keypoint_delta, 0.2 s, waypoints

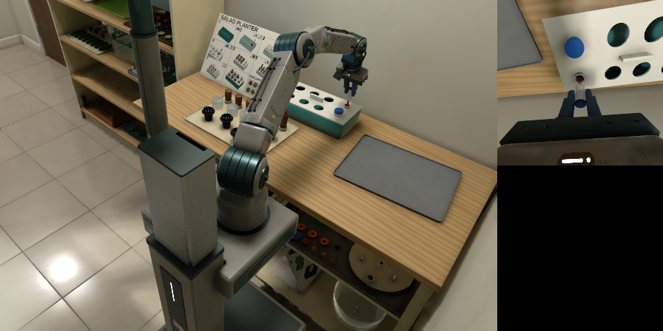R 429 752 1328, 19 95 23, -76 0 65, 20. Base. Camera 906, 2 66 75, 100 -4 0

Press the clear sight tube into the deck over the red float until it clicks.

R492521491507493520519493510 B500500500
